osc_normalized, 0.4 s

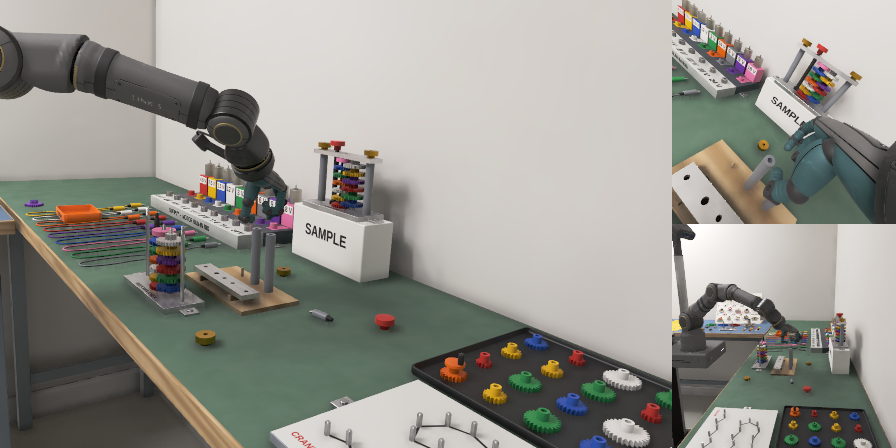R 618 -163 119, -2 26 -96, 98 17 3, 16, tips 14 19 91, 14 60 91, 5 37 62. Base. Camera 124 -975 333, 61 76 -22, 78 -62 7

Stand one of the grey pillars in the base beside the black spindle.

[0.012, 0.049, -0.157, 0.000, 0.000, 0.000, 0.78, 0.006, 0.032, 0.000, 0.007, -0.029, -0.001, 0.000, 0.000, 0.000, 0.000, 0.000, 0.000]
